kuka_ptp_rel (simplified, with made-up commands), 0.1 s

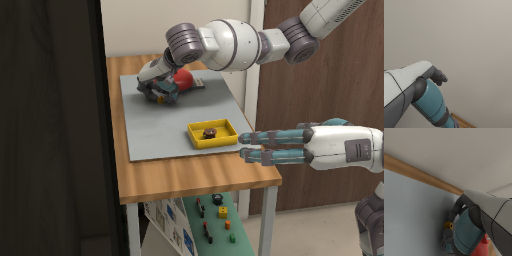R joints 36 26 -23 93 -9 -106 50, 671 -385 13, -28 -24 -93, 68 -73 -1, 9, tips 24 37 134, 27 78 135, 8 54 93. L joints 9 23 11 121 63 -47 40, 627 240 242, 38 -86 -33, -92 -35 -16, 119, tips 21 13 152, 30 -130 154, 6 -130 154. Torso joints 553. Base. Camera 992 883 684, -27 -82 -51, -95 31 0

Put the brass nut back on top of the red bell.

R: PTP_REL {A1 0.30, A2 0.32, A3 -0.36, A4 0.11, A5 0.46, A6 -0.26, A7 0.22}
R: GRIP(8.5)
R: SET_index({index_x 0.6, index_y -0.9, index_z -0.4})
R: SET_middle({middle_x 0.0, middle_y -0.5, middle_z -2.1})
